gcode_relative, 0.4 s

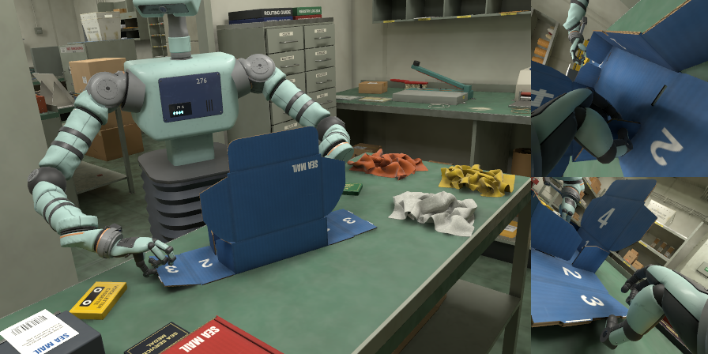R 536 -226 27, 25 50 -83, 62 58 53, 26, tips 12 12 90, 13 65 91, 5 37 63. L 522 143 24, 26 1 -96, -1 100 1, 0, tips 13 -27 90, 17 -39 88, 5 -40 53. Base. Camera 1414 -355 510, -87 37 -32, 41 91 -7

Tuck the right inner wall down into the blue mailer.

T1 G91 G1 X0.1 Y7.0 Z11.9 A-1.9 B0.0 C0.3 S22.3
T2 G91 G1 X0.1 Y0.4 Z-0.1
